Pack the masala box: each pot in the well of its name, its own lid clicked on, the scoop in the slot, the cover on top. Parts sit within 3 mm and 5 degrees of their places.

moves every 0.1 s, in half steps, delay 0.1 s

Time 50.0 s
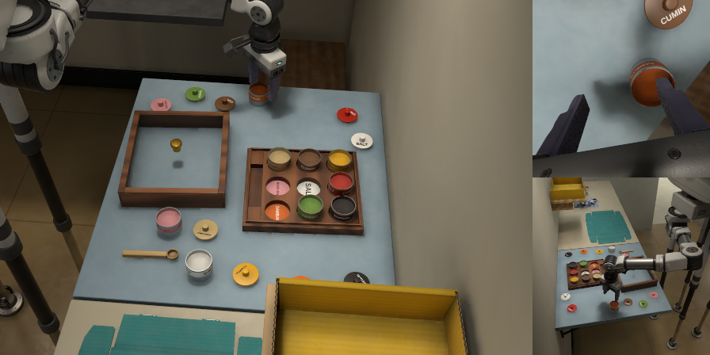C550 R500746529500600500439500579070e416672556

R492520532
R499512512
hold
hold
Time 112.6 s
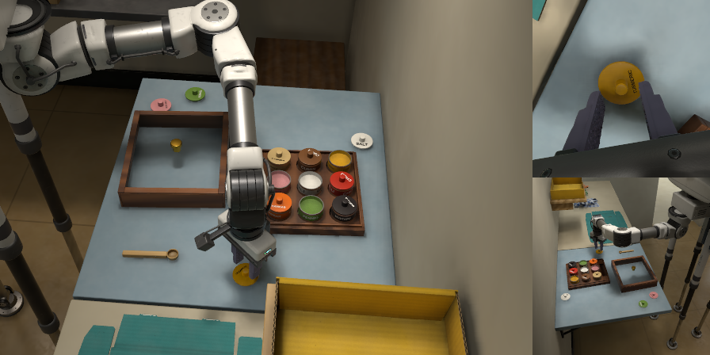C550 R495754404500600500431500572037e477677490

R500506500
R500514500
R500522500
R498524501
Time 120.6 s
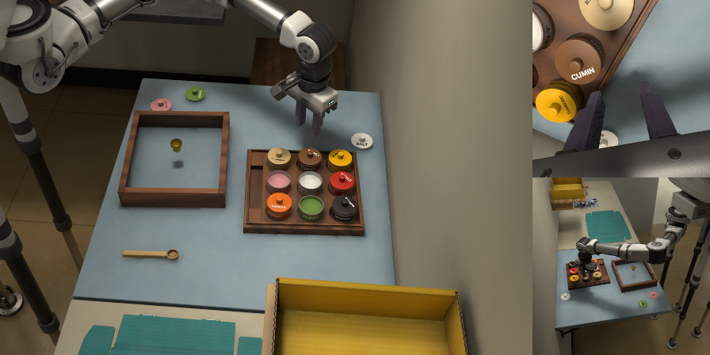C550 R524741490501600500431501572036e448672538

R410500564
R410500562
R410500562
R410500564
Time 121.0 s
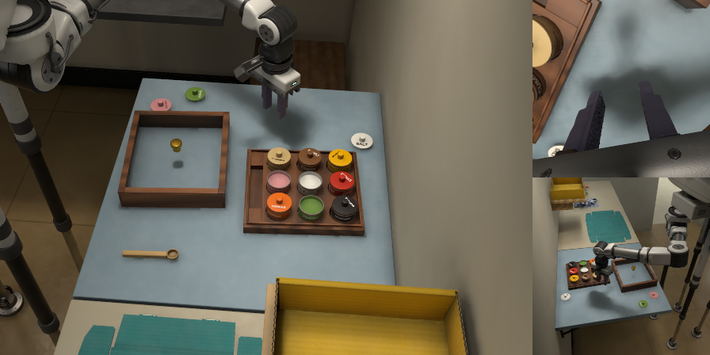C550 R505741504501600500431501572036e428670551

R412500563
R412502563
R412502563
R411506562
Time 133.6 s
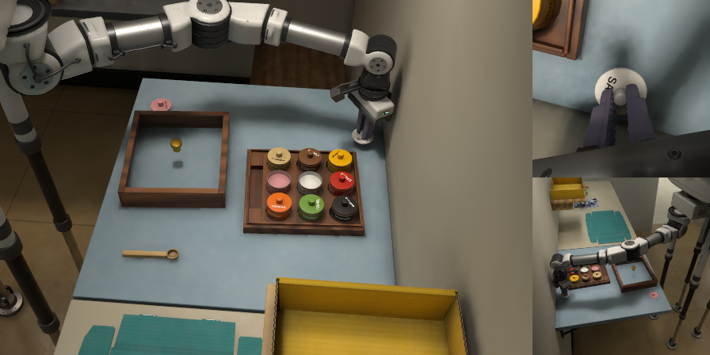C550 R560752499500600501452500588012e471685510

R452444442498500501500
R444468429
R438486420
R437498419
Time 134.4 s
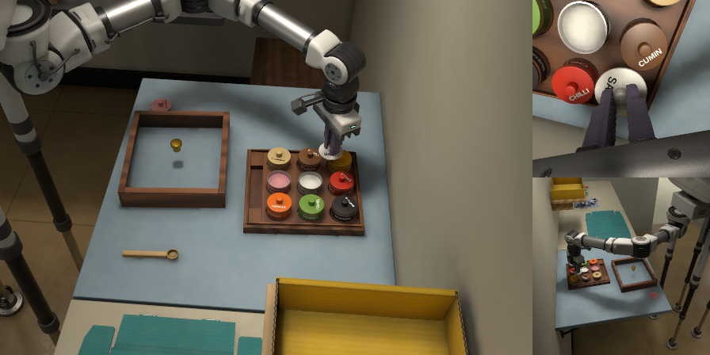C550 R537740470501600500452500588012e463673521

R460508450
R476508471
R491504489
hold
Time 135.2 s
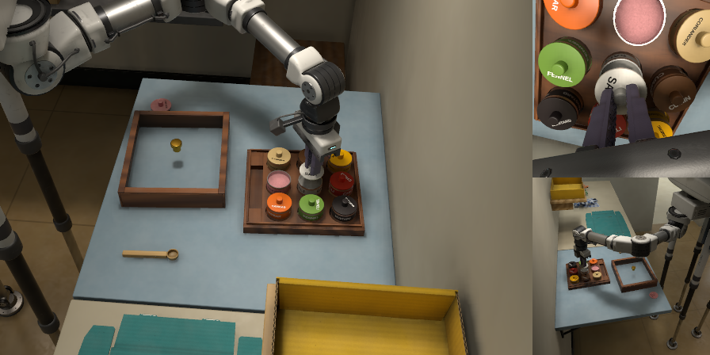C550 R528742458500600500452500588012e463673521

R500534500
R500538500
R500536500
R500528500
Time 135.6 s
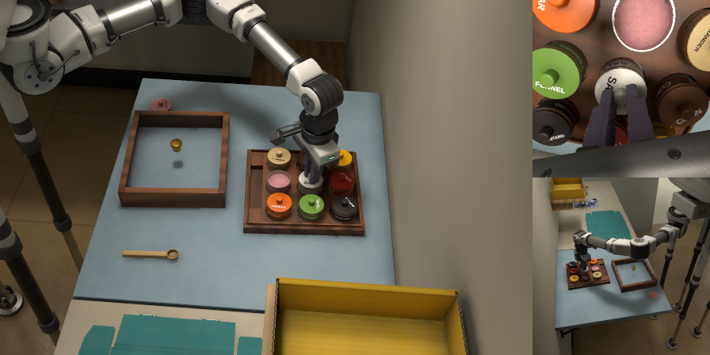C550 R528749458500600500452500588013e464677520

hold
hold
R500506500
R501488502
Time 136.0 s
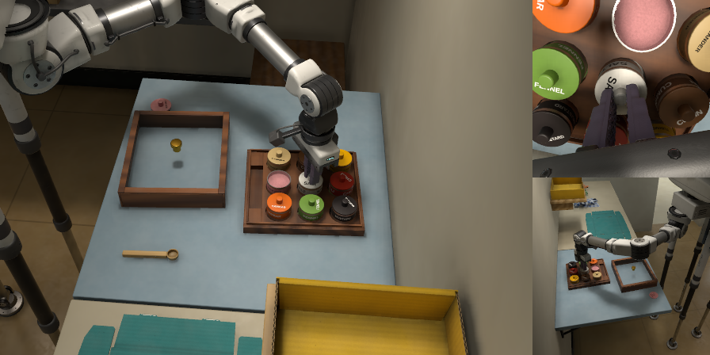C550 R528749458501600500452500588012e464677520

R500484500
hold
hold
hold
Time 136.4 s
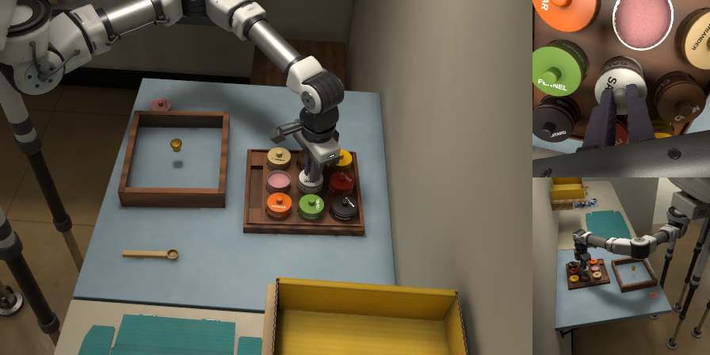C550 R528747458500600500452500588012e464676521

R501508502
R498512501
R500510500
hold
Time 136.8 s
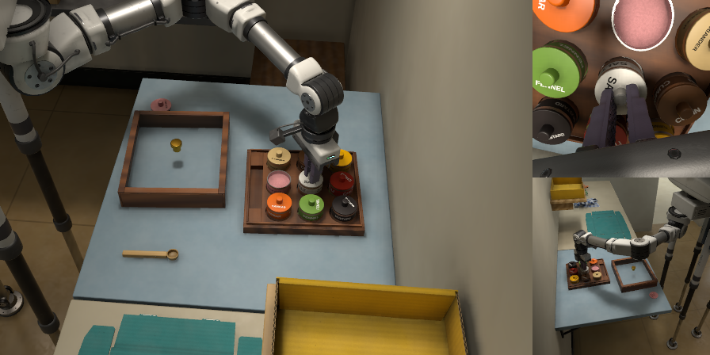C550 R528748458500600500452500588012e464676521

hold
hold
R500500500500500500524
hold
hold
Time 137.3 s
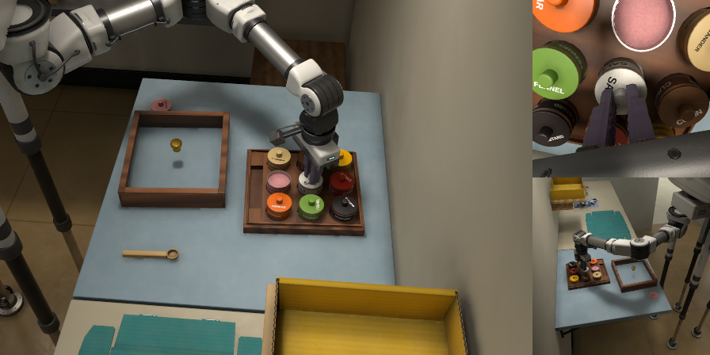C550 R528749458500600500452500588013e464677521

hold
hold
hold
R496488502
R494466505
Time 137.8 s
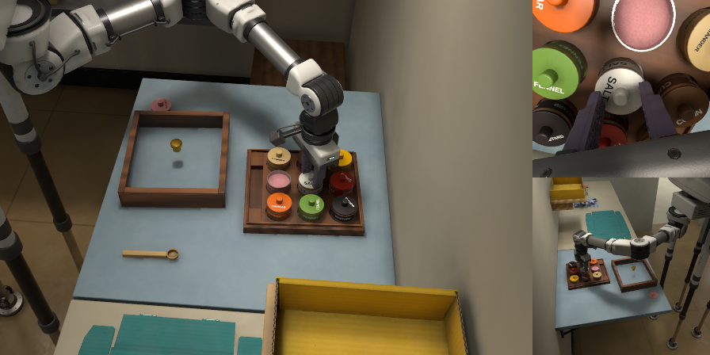C550 R528749458500600500452500588036e464676521

R477458521
R448470545
R427484561
R420494566
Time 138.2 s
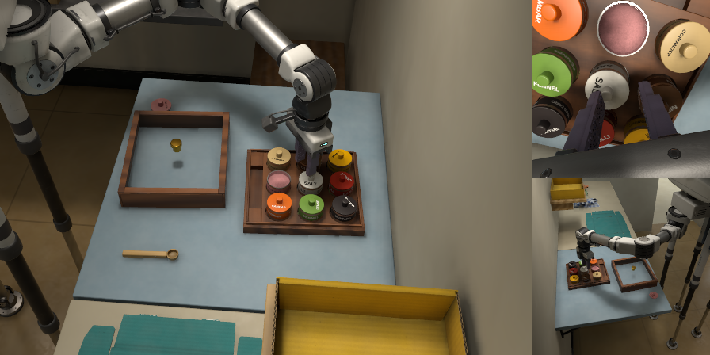C550 R523742463501600500452500588036e459672527

R420498566
R418500567
R418500567499500503500
R419500569
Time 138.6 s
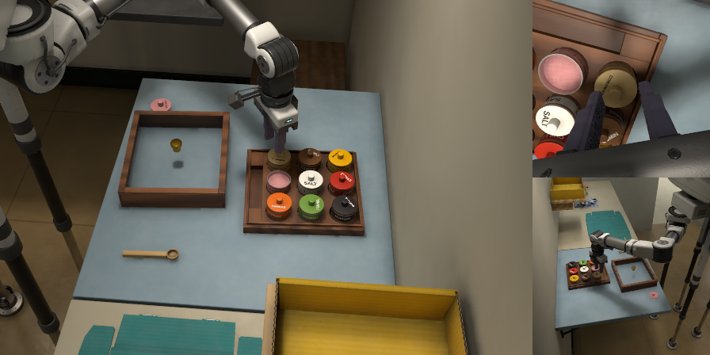C550 R505741478501600500452500588036e443669542

R421500568
R420500566
R420500566
R421500568500500500500
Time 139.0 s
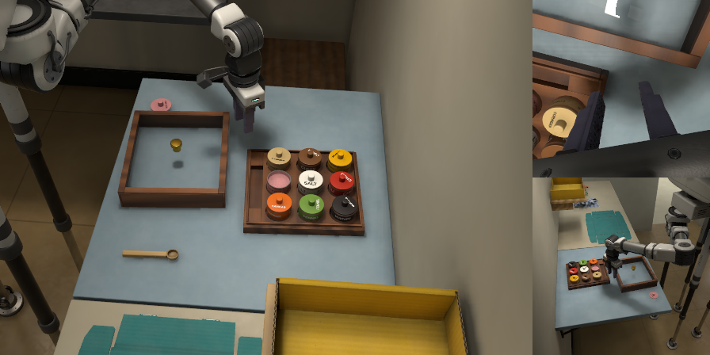C550 R488741493500600500452500588036e422667553

R421502568
R420502566
R420506566
R422512566
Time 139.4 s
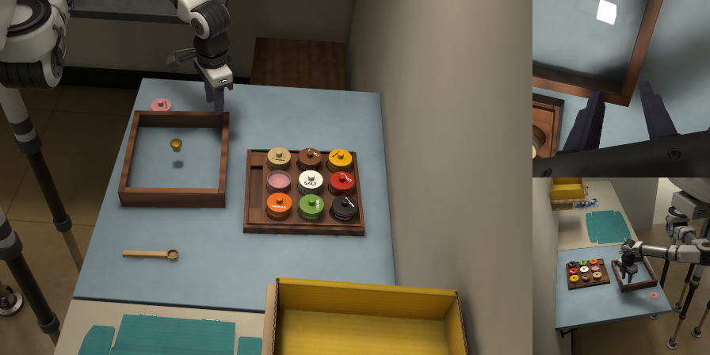C550 R471741508501600500452500588036e398666559

R425526562
R431542557
R450550544
R473548523
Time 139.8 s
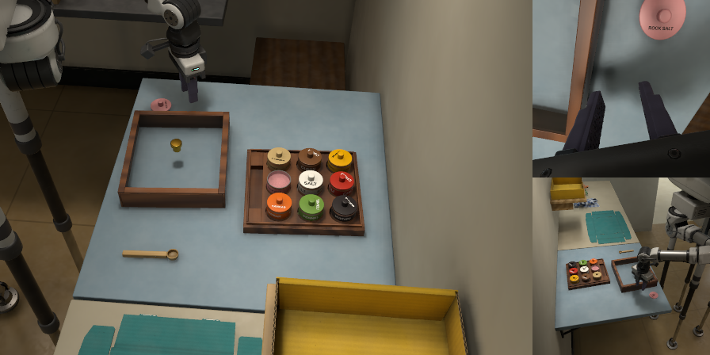C550 R454747521500600500452500588036e374668558

R491534509
R499516503
hold
hold
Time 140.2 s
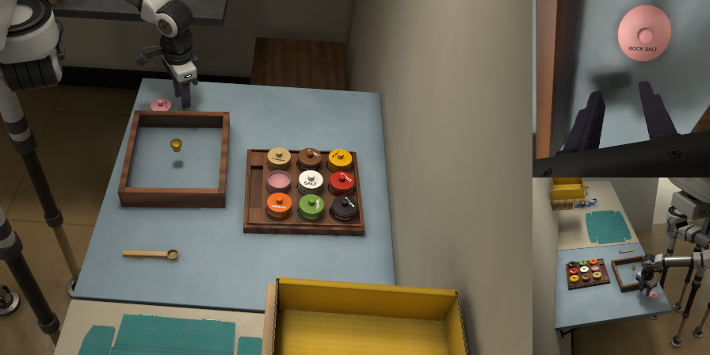C550 R451754524500600500452500588036e370672558

B499500500
B491502500
B478506500
B468509500
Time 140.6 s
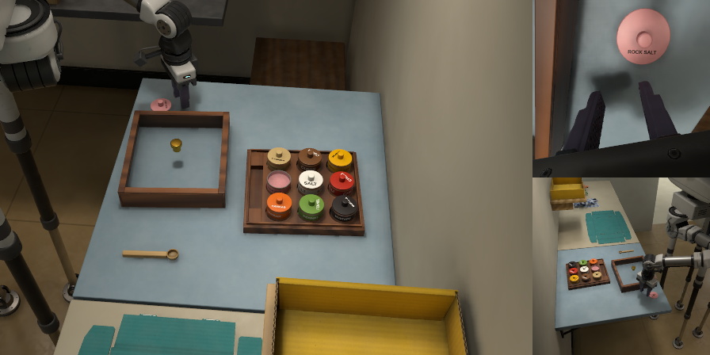C550 R449755525499600500452500588036e369672558

B469508500
B480505500
R504502498
hold
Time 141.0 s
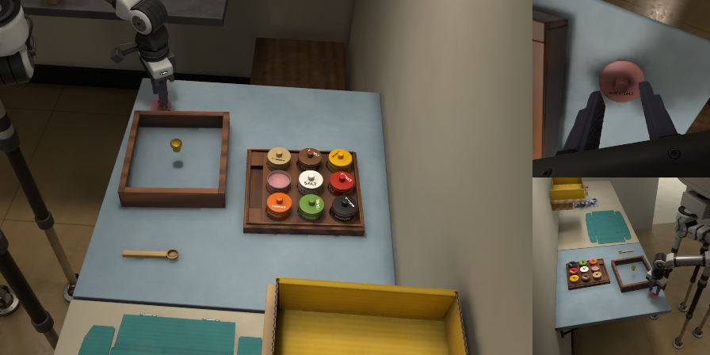C550 R436754526500600500452500588036e357672560

hold
hold
hold
hold
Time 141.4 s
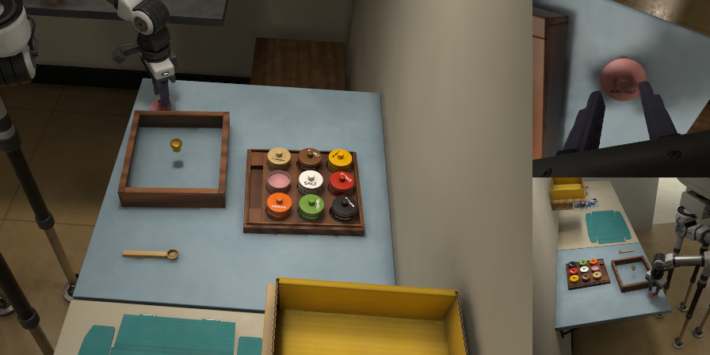C550 R437754526500600500452500588036e357671560

R496510502
R492520501
R494526501
R498524501
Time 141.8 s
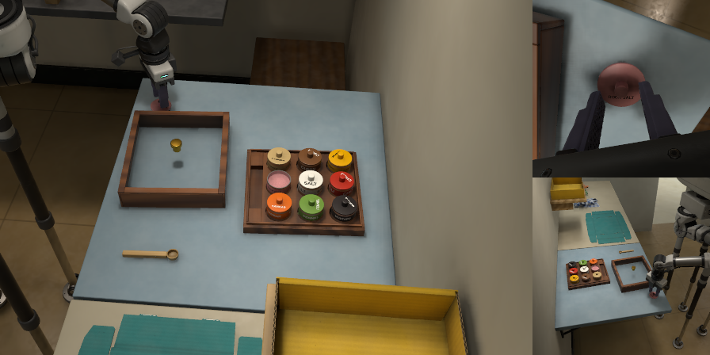C550 R436757526500600500452500588036e357672560

R500514500
hold
R500500500
hold
R500500500500500500470
R500500500
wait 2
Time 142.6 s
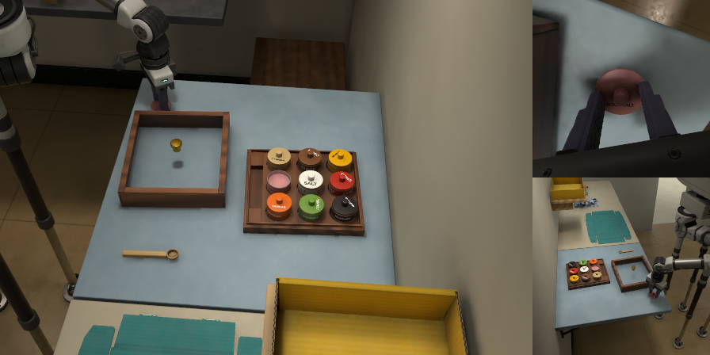C550 R436760526500600500452500588036e357674560

hold
hold
hold
hold
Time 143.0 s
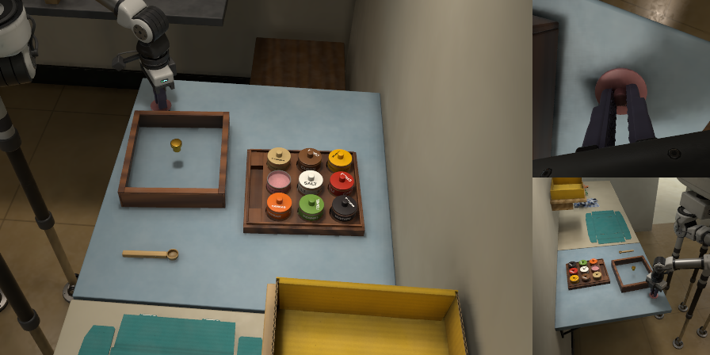C550 R436760526500600500452500588012e357674560

R502496499
R504476498
R508454494
R521436479
R537428466
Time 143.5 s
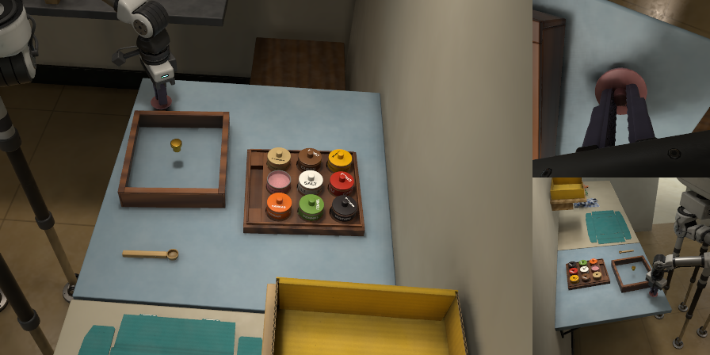C550 R437755526500600500452500588012e357671560

R554440449
R567458439
R574476434
R575486433
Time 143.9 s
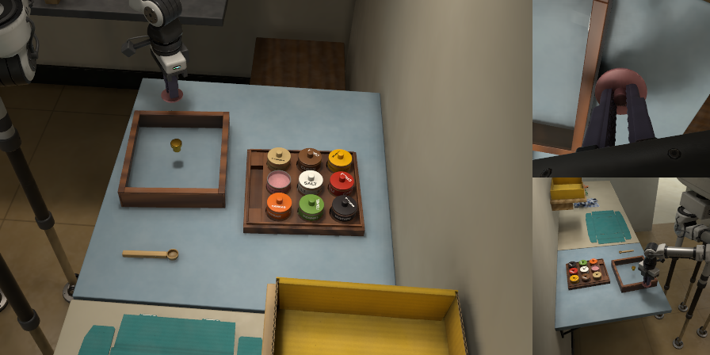C550 R448742516500600500452500588012e372665561

R576494431
R576498429
R576502431
R576502431
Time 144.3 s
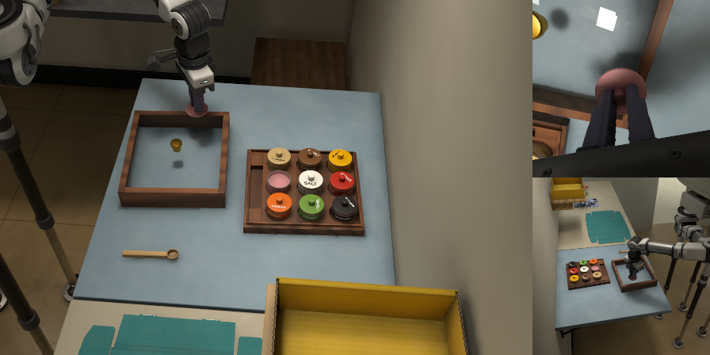C550 R465740501500600500452500588012e397665558

R576500431
R576500431
R576500431
R576500431
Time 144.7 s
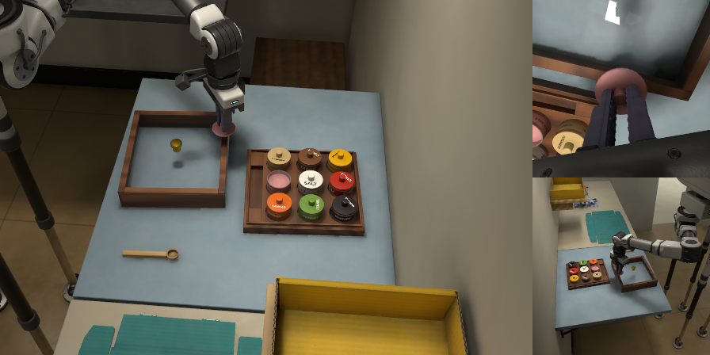C550 R481740485500600500452500588012e420666549

R576502431
R576502431
R577502433
R573504437
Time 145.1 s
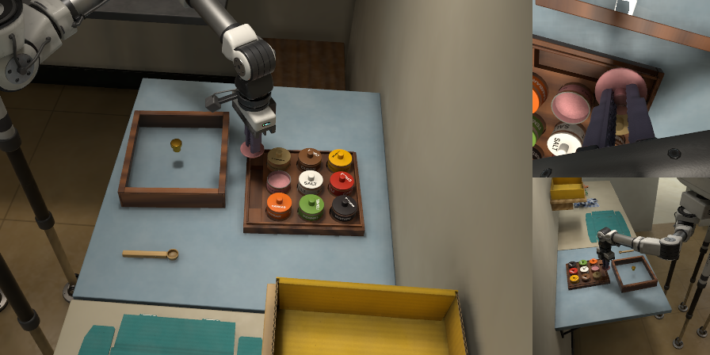C550 R498740470500600500452500588012e438668536

R554506449
R537508466
R519504485
R505502498500500500500
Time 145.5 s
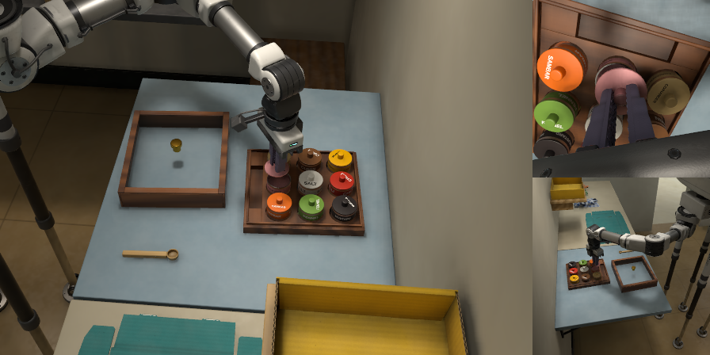C550 R510741459500600500452500588012e449671524

hold
R500500500
R500502500
R500510500
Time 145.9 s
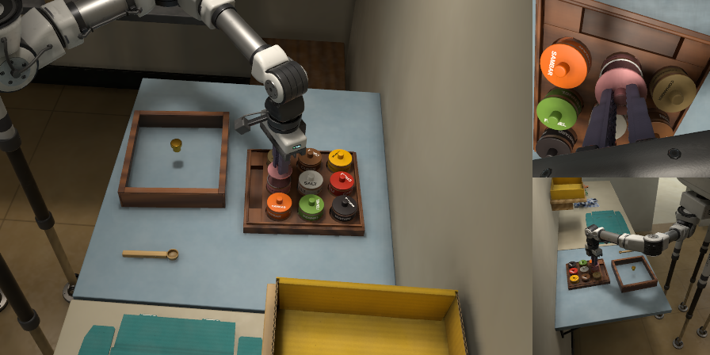C550 R511742458500600500452500588012e449671523

R498520501
R500530500
R500536500
R500538500
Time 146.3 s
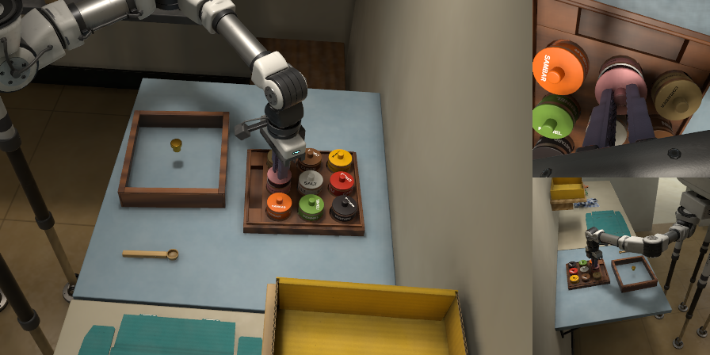C550 R511747458500600500452500588012e450673523

R500536500
R500530500
hold
hold
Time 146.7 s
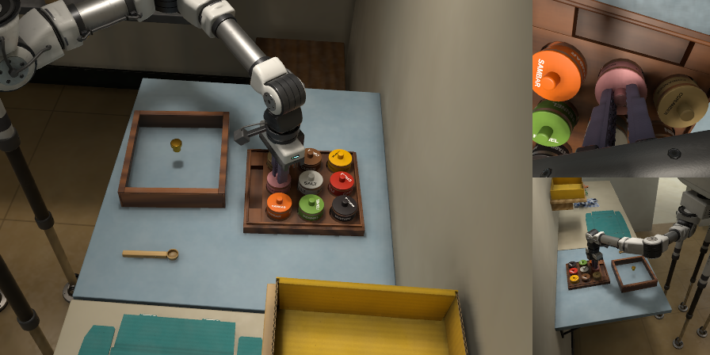C550 R511749458501600500452500588012e450675523

R500506500
R500488500
R500484500
hold
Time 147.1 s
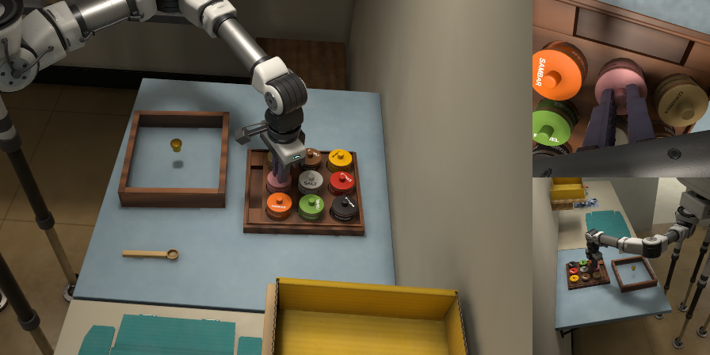C550 R511748458500600500452500588012e450675523

hold
hold
hold
hold
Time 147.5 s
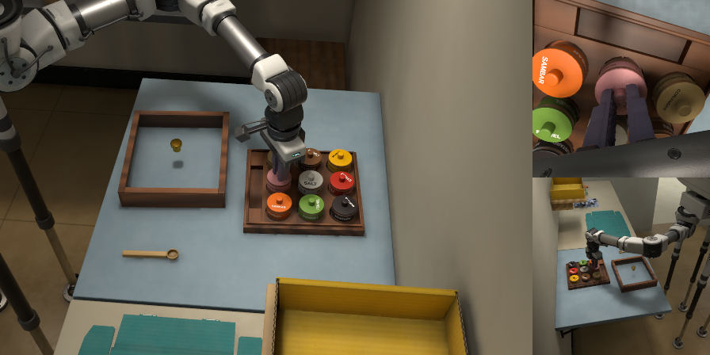C550 R511747458500600500452500588012e450674523

R500506500
R500514500
hold
hold
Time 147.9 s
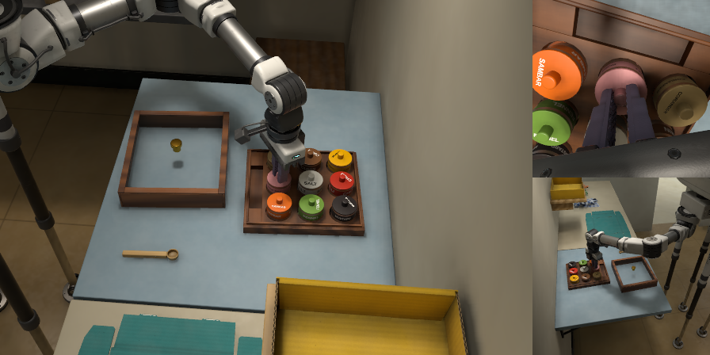C550 R511749458500600500452500588012e450675523

hold
R500500500500500500520
hold
hold
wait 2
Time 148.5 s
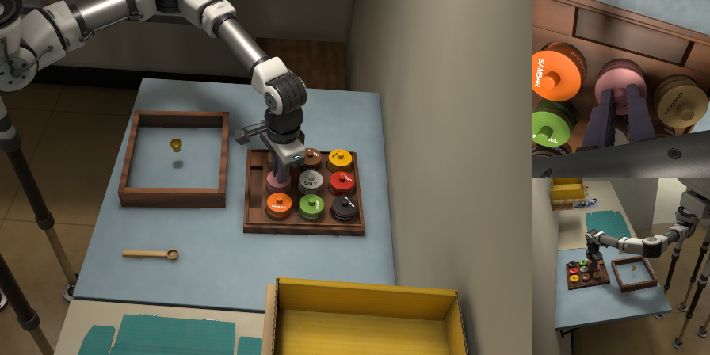C550 R511749458500600500452500588021e450675523

hold
R495490498
R485472491500502500500
R463468477502506499500
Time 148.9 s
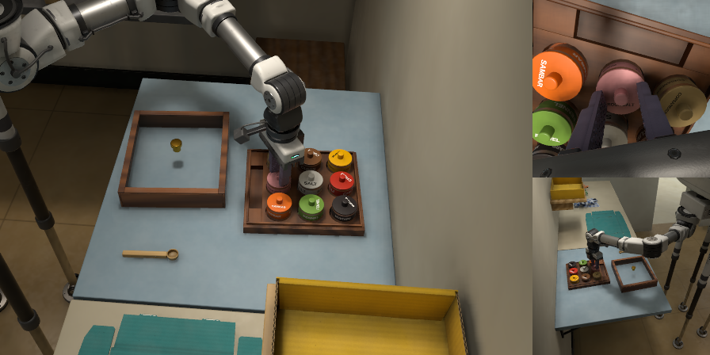C550 R510747458500600500452500588032e450675523

R432482460500512500500
R411496448500516500500
R405500444500518500500
R405500444501518502500
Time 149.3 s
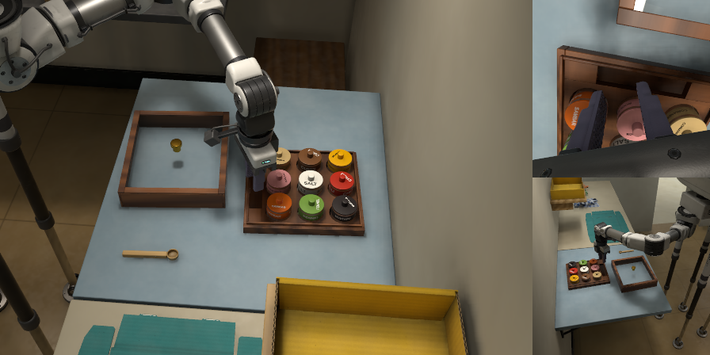C550 R495744449501600500461500592032e448670525

R405500444499518503500
R405500444498518501500
R405500444500518500500
R405500444501518502500
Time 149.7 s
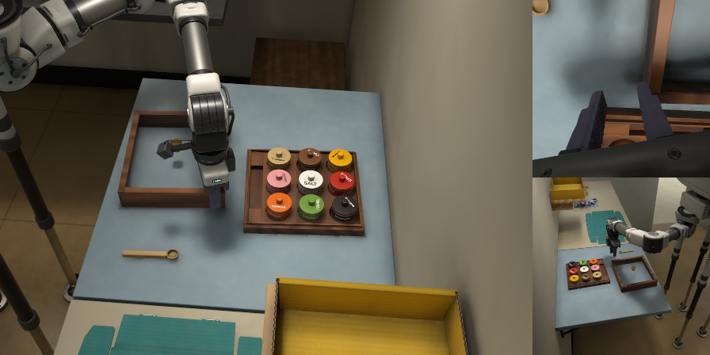C550 R475744437501600500474500597032e449668523

R405500444499518503500
R407504443498518501500
R407510443500518500500
R411524448501518502500
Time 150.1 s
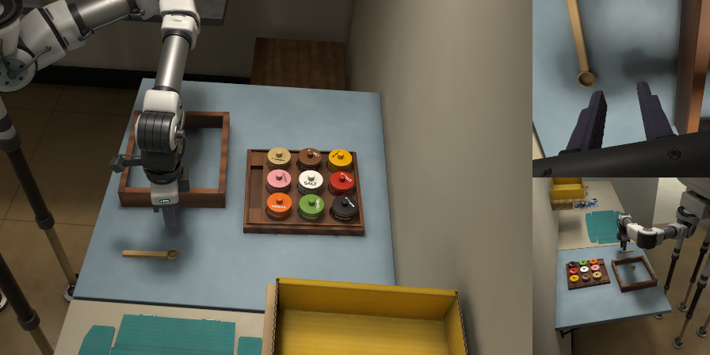C550 R454745424501600500487500599032e454667515

R417542452501518502500
R435552463500514500500
R462550480498510501500
R486536493498506501500
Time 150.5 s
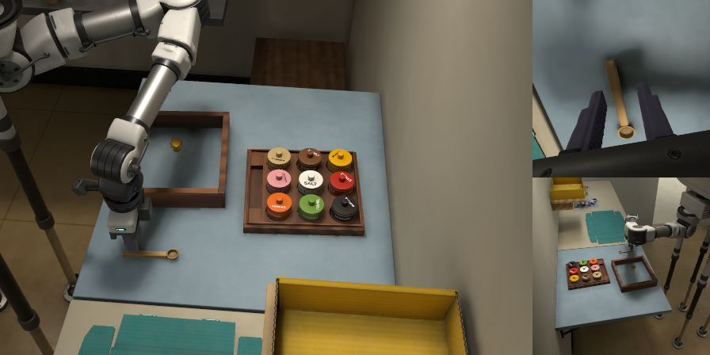C550 R438754415501600501499499600032e461671500

R497516499
R500504500500502500500
hold
hold
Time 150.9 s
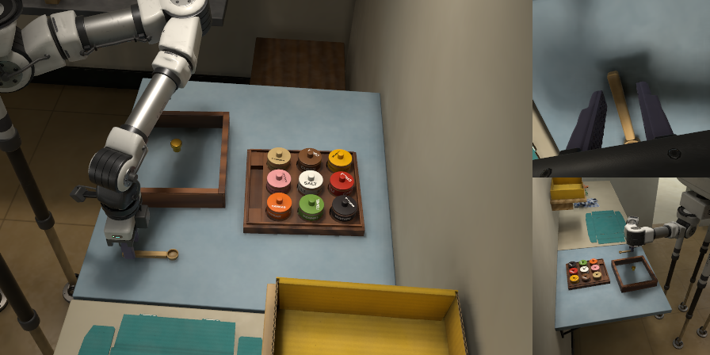C550 R438757415500600500501500600032e462674498

hold
hold
R502500499
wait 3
R503506497500498500500
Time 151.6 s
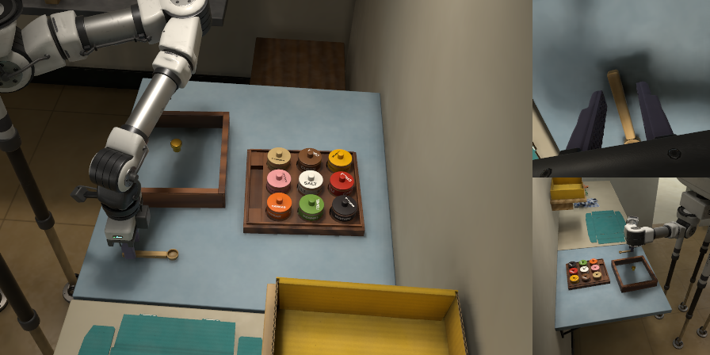C550 R438757415500600500501500600032e462674498

R506514493
R506516493
R503516497
hold
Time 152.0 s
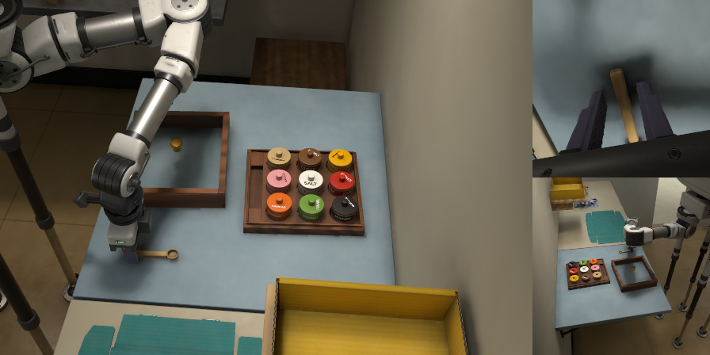C550 R439760414500600500500500600032e462675497

hold
hold
R500500500500500500468
hold
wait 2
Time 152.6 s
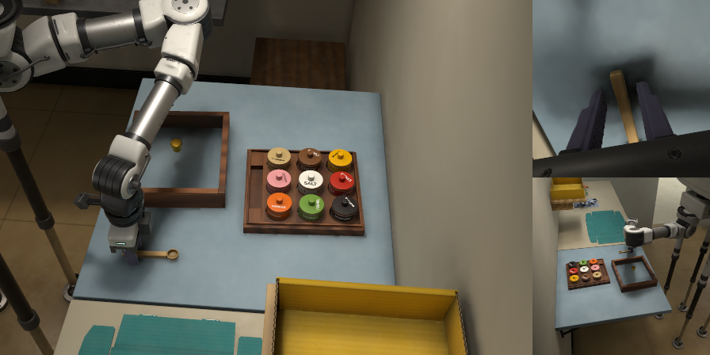C550 R439761414500600500500500600032e463676497

hold
hold
hold
hold
R501488502
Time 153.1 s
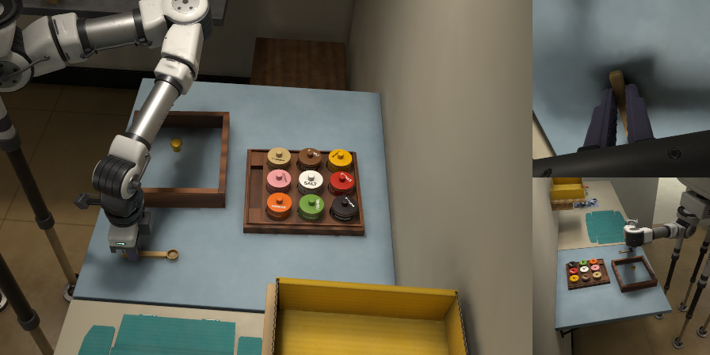C550 R439761414500600500500500600011e463676497

R503464503
R516442511499486503500
R531426519501462506500
R549426531500446509500e472476565
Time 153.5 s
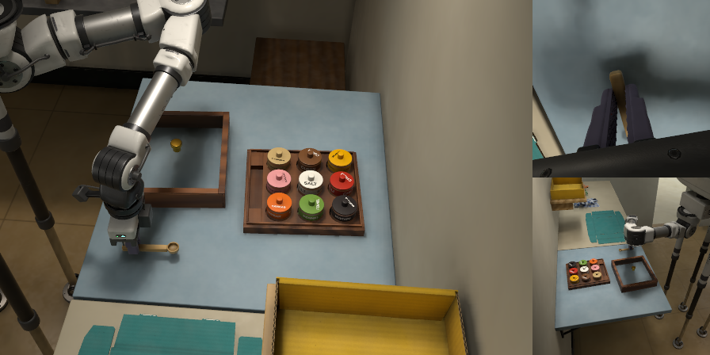C550 R440754415500600500497500600011e461672500

R564442541498442510500e466482570
R577462549497442508500e464492571
R583478553497442508500
R585490554497442508500
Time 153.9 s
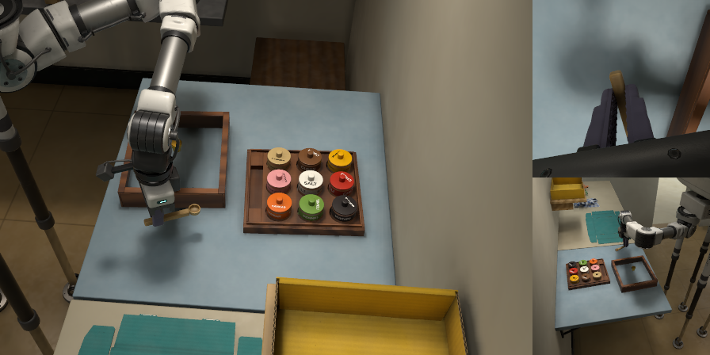C550 R453741423494600497456500590011e454668514

R587496553494440507500
R589500552494440505500
R587500553494442505500
R589500552493442503500
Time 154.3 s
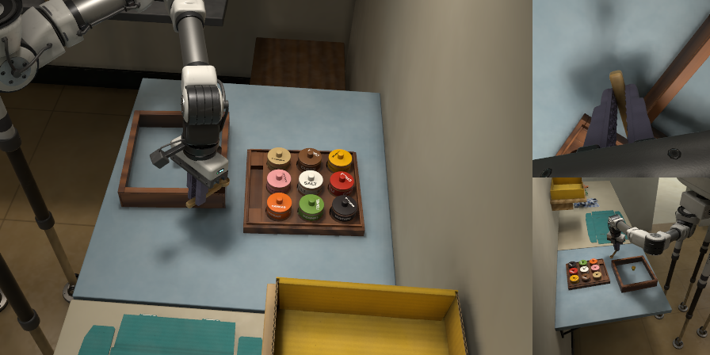C550 R472739435491599489422500562011e447669526

R589500552493442503500
R586506551493442503500
R583516548494444501500
R563528538495454498500
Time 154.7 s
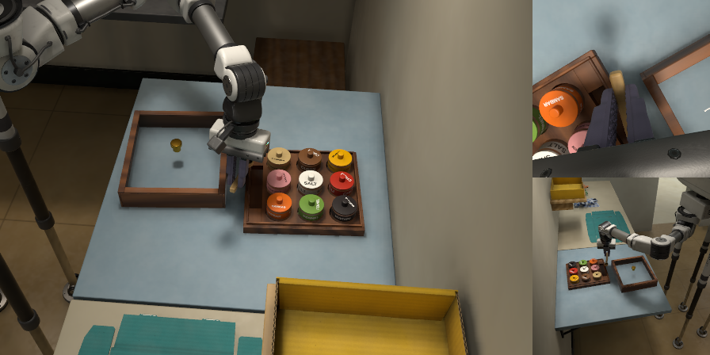C550 R491739446494598480403499523011e443672532

R532536517496472500500
R508532503497488499500
R500516500
R498504501
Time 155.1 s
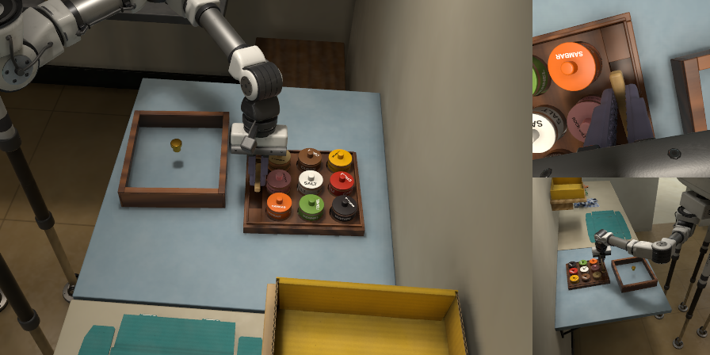C550 R499746451500597476400500500011e442676533

hold
hold
R497510499
R496520500500502500500
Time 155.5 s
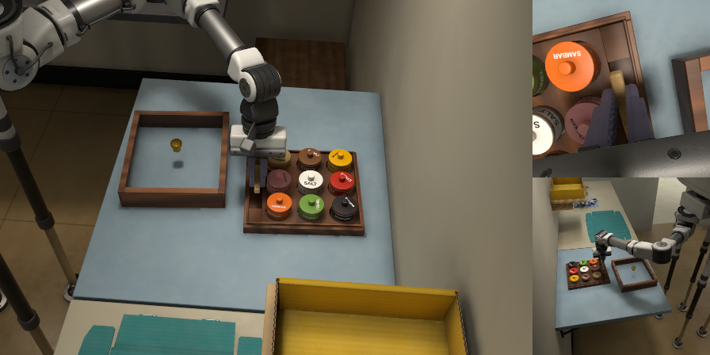C550 R499747451500597476400500500011e442676534

R497528499
R500528500
R498524501
R498516501
